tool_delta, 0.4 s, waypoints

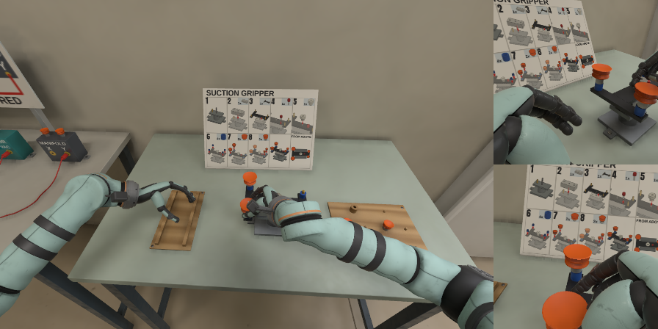R 6 478 361, -63 75 20, 29 -1 96, 32, tips 12 9 105, 12 70 106, 5 37 60. L -162 476 350, 70 65 -30, -39 0 -92, 55, tips 12 -6 105, 18 -73 106, 3 -73 106. Base. Camera 627, 0 68 73, 100 0 0

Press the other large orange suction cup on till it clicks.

R503500496500500500499t500500500i500500500m500500502 L500500500t500500500i500500500m500500500 B500500500
